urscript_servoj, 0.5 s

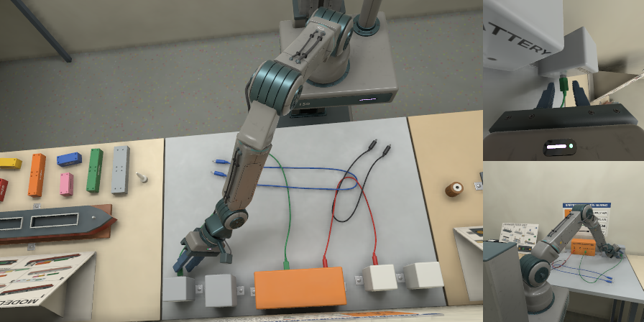R joints 29 53 -3 90 40 -26 83, 668 -441 54, 54 -68 -50, 5 -56 82, 35. Torso joints 530. Base. Camera 771 -167 1155, -34 -9 -94, 3 99 -10
servoj([0.5081, 0.9175, -0.0444, 1.5742, 0.7007, -0.4589, 1.4551])
rq_move(174)
set_torso([0.530])
set_base([0.000, 0.000, 0.0000])

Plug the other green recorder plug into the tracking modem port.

servoj([0.5807, 0.8858, -0.0620, 1.4676, 0.8388, -0.0148, 1.4581])
set_base([0.000, 0.000, 0.0005])
